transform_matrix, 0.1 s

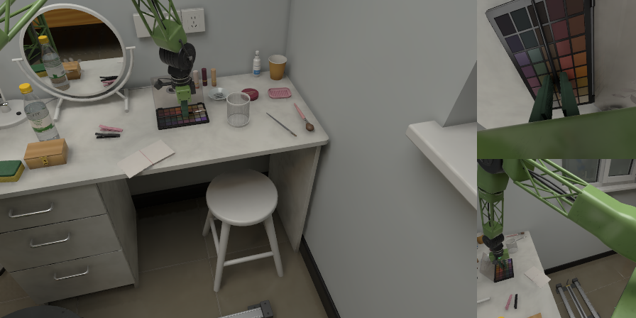R 864 207 8, 0 0 -100, 46 89 0, 14. Base. Camera 308 -703 772, 49 54 -68, 74 -67 0
matrix: -0.887 0.462 0.004 0.864 0.462 0.887 0.001 0.207 -0.003 0.002 -1.000 0.008; gripper: 0.014
base: 0.000 0.000 0.000

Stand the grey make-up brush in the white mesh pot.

matrix: -0.881 0.473 -0.004 0.868 0.473 0.881 0.002 0.203 0.004 0.000 -1.000 0.030; gripper: 0.040
